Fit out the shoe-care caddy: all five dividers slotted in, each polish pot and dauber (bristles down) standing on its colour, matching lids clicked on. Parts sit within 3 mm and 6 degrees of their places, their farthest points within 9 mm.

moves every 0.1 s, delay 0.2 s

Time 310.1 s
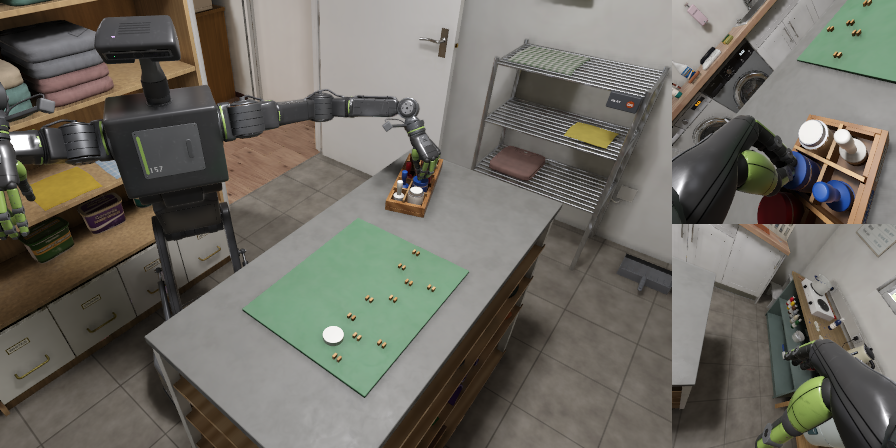C539 R352634424500600501534501406096t515488623i521606624m504606625r487607622l472604602e280623462 L572705570502600499445502584000t515459623i523451625m506451625r490458560l479460555e489663610

L499516501
L499518502i495515492r500499497
L499519503l500499498
L499516503r500499498
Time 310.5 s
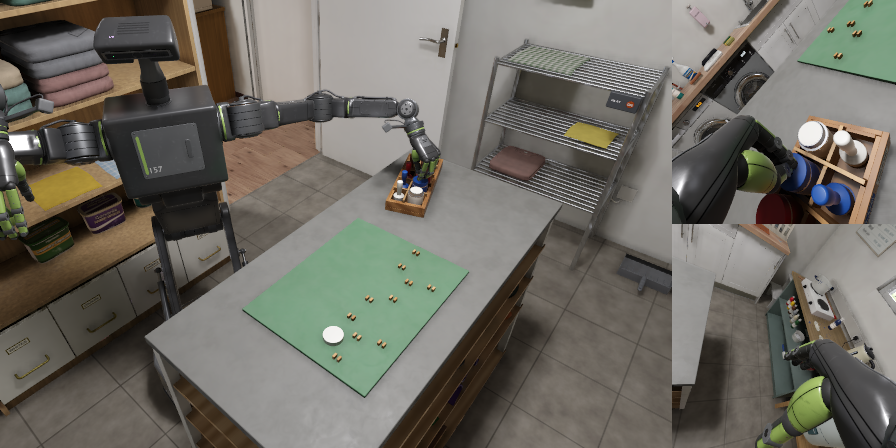C539 R352634424500600501534501406096t515488623i521606624m504606625r487607622l472604602e280623462 L572706569503600498445503584000t514454622i523454624m505454624r490458559l478459553e489663610

L500514504
L500511504
L499509503
L499507503i496515492
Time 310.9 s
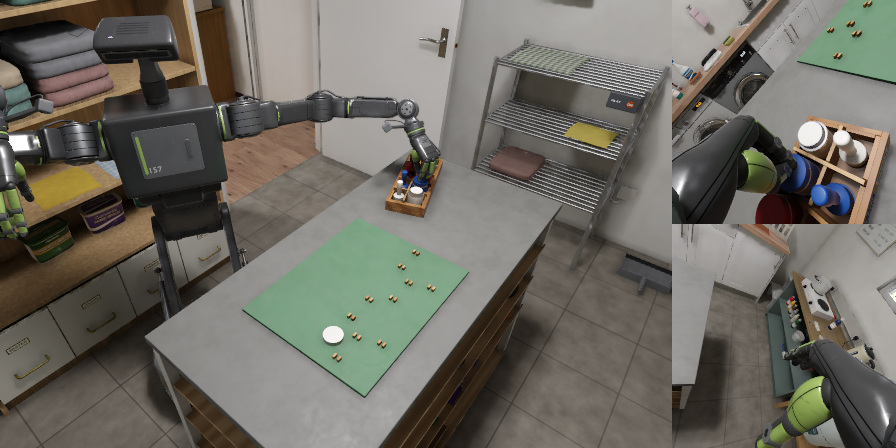C539 R352634424500600501534501406096t515488623i521606624m504606625r487607622l472604602e280622462 L572706569502600498446503584000t514454622i522454624m505454624r490457556l478458551e489663610

L499504503
L500502502
L500500502
L499497501
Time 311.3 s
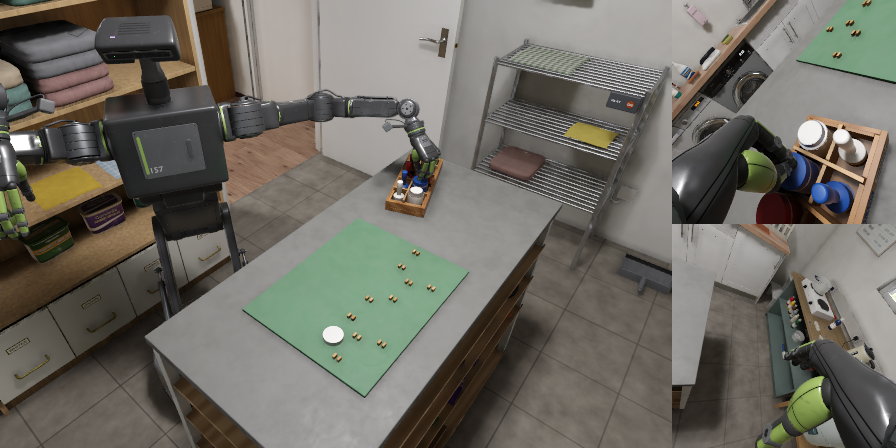C539 R353634424500600501534501406096t515488623i521606624m504606625r487607622l472604602e280623462 L572706570502600499446502584000t514453622i523452625m505454624r490457556l478458551e489663610

L499495501
L499494500
Lt505474486i496514493m499511493r500499498l500499498
Lt503483491i498509496m499507496
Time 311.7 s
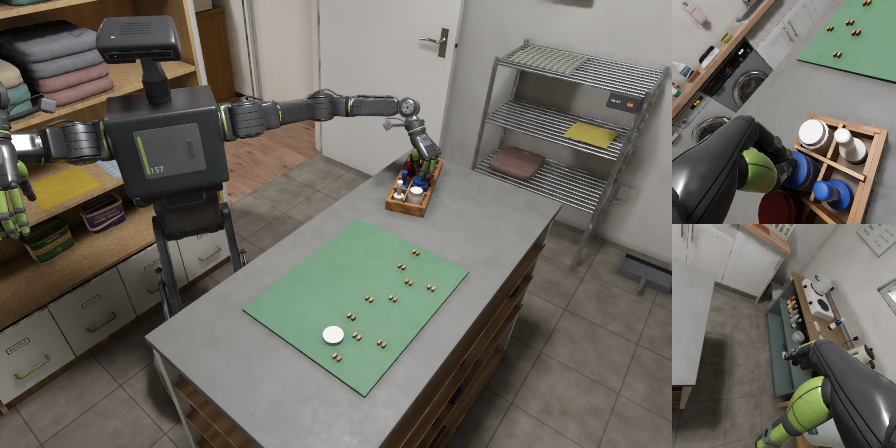C539 R353634424500600501534501406096t515488623i521606624m504606625r487607622l472604602e280623462 L572705571501600499445501584000t515453622i523452625m505454624r490457556l478458551e488662610

Lt501491495i499505498m499503498r500499498
Lt499500499i500501500m500499501r500499498l500499498
L499493498t499505501i500498501m501496502l500500499
L498480497t498517503i502487503m501485504r500502502l500501501
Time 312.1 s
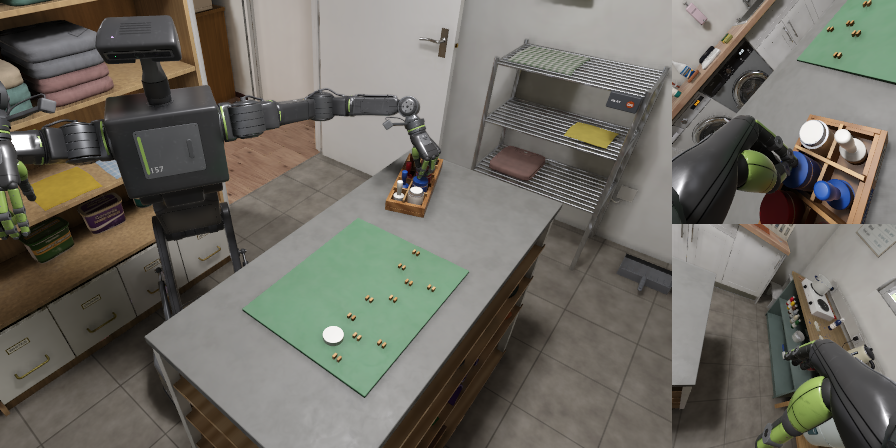C539 R353634424500600501534501406096t515488623i521606624m504606625r487607622l472604602e280623462 L572704570501600499445501584000t515452621i525451625m503454623r490456554l478457549e489662610

L494473489t498533503i503470503m501465504r500504506l501503507
L486479472t499537502i502467501m499462502r500503512l501503507
L480488458t500528499i500474499m501474499l501503508e497501502
L478494453i498483498m501487498
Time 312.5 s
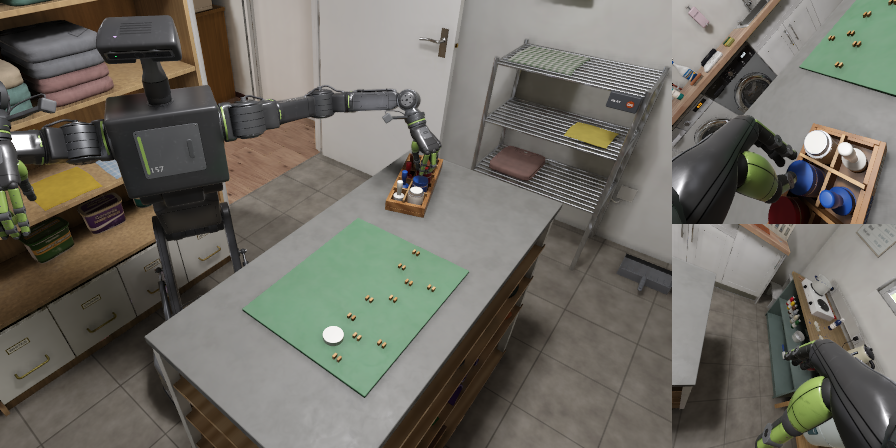C539 R353634424500600501534501406096t515488623i521606624m504606625r487607622l472604602e280623462 L570697567501600499445501584027t513474625i527434629m505431628r490459558l478459552e489660611

L477498452t500506499i498490497r500500502l501501504
L477500452i498495497m501498499
L477499453i499500498
L476499452t501500501
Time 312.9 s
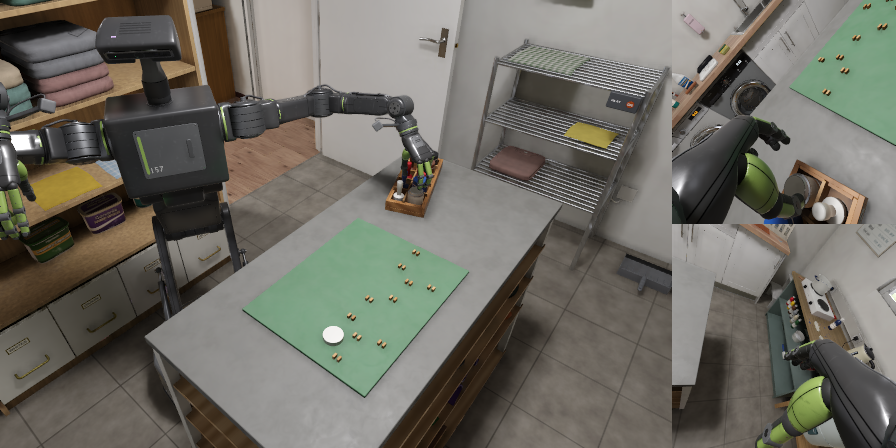C539 R353634424500600501534501406096t515488623i521606624m504606625r487607622l472604602e280622462 L561695547501600500445501584068t514495623i525411627m505412626r490460566l479461559e488659611

L476499452t501499501m501501500e512495490
L477499452e515496486
L477499453500499500500e517495483
L477499453e519492480
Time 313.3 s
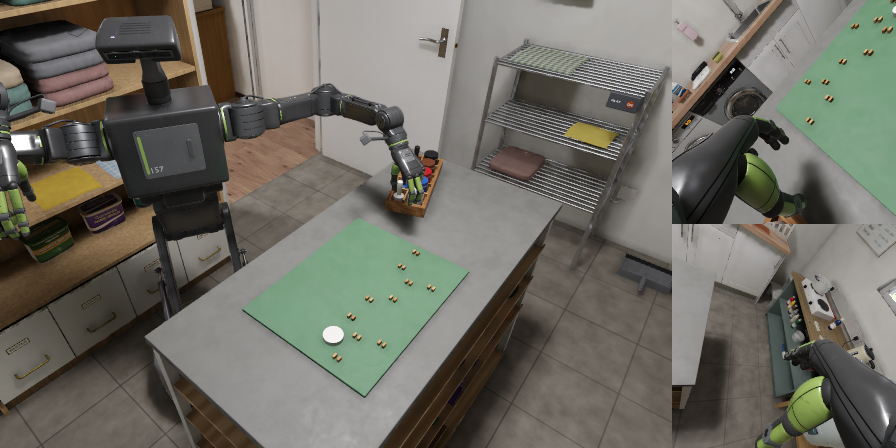C539 R353634424500600501534501406096t515488623i521606624m504606625r487607622l472604602e280623462 L551695526501600500446501584068t515495624i524412626m506412625r490460566l479461560e492656608

L477500453e520492477
L477499452
L477498453
L476499453
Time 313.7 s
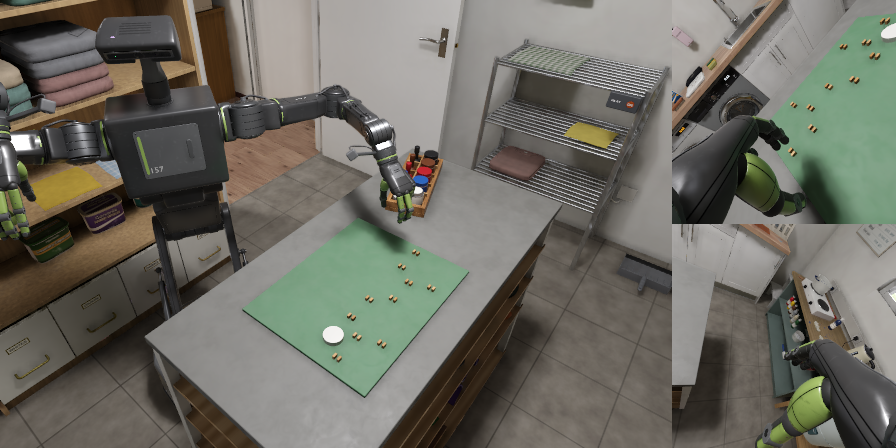C539 R353634424500600501534501406096t515488623i521606624m504606625r487607622l472604602e280623462 L541695506501600500445500583067t515494624i524412626m507413626r490460566l479461560e500653599

L476499453
L477499453
L477499454
L477500454
